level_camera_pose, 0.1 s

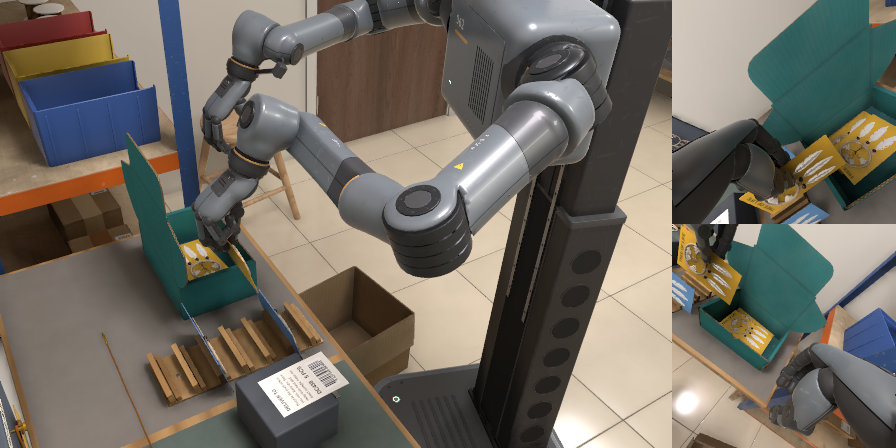R -182 699 1209, 18 98 11, -83 21 -51, 26, tips 17 26 124, 25 68 124, 6 68 124, -15 69 121. L -164 702 899, 12 99 8, 85 -15 51, 0, tips 16 -38 124, 24 -54 125, 6 -54 124, -13 -42 57. Base. Camera 1677, 2 60 80, 100 -3 0
R454675552518598511417521449026t500500500i500500500m500500500r500500500 L459676475512599508585485551000t500500500i500500500m500500500r500500500 B500500500

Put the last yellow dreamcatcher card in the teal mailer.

R455675552518598511417521449026 L453675486512599508585485551000t502483494i499510496m500506497
